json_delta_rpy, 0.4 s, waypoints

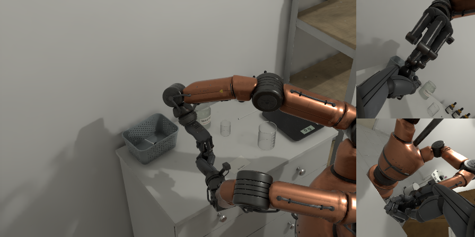R 527 -103 1062, -5 4 -100, -81 58 7, 15, tips 13 25 104, 20 52 105, 6 52 105, -8 34 55. L 512 -153 1018, -17 -99 -1, -99 17 0, 0, tips 22 -54 89, 17 -34 56, 2 -30 52, -8 -29 47. Camera 318 1041 2218, 19 -73 -66, -98 -21 -5

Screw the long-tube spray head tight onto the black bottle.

{"right": {"position": {"x": -0.8, "y": -0.4, "z": -0.6}, "rotation": {"roll": -0.5, "pitch": 0.2, "yaw": -12.0}, "grip": 0.00, "thumb": {"thumb_x": 1.0, "thumb_y": 14.0, "thumb_z": -4.0}, "index": {"index_x": -0.9, "index_y": -6.2, "index_z": -1.4}, "middle": {"middle_x": -0.7, "middle_y": -7.2, "middle_z": -3.1}, "ring": {"ring_x": 0.0, "ring_y": 0.0, "ring_z": -4.2}}, "left": {"position": {"x": -0.3, "y": 0.0, "z": 0.0}, "rotation": {"roll": 0.0, "pitch": 0.0, "yaw": 0.1}, "thumb": {"thumb_x": 1.5, "thumb_y": -15.5, "thumb_z": -14.3}, "index": {"index_x": -0.2, "index_y": -1.3, "index_z": -7.4}, "middle": {"middle_x": -0.3, "middle_y": -4.4, "middle_z": -3.6}, "ring": {"ring_x": -0.2, "ring_y": -3.5, "ring_z": -3.7}}}
